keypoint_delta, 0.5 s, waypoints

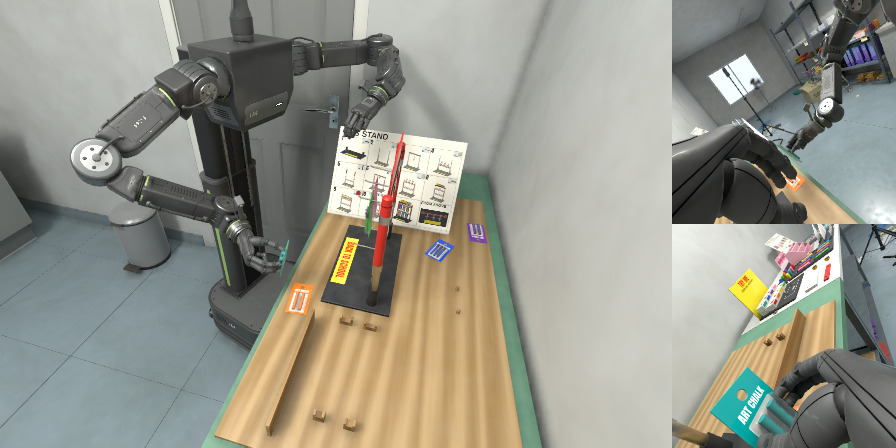R -120 580 620, 97 21 -9, -15 27 -95, 32, tips 13 16 105, 19 61 105, 5 61 105, -8 36 47, -18 35 43. L 59 391 957, -32 94 -15, 48 30 83, 21, tips 12 -23 105, 20 -57 106, 5 -57 105, -8 -34 55, -18 -33 50. Base. Camera 706, 2 60 80, 100 -4 0

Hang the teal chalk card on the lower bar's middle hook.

R655538637500448447497420474t503526493i499486496m499488496r500499500l500500500 L501500501498499496503502504t500500500i500500500m500501500r500500500l500500500
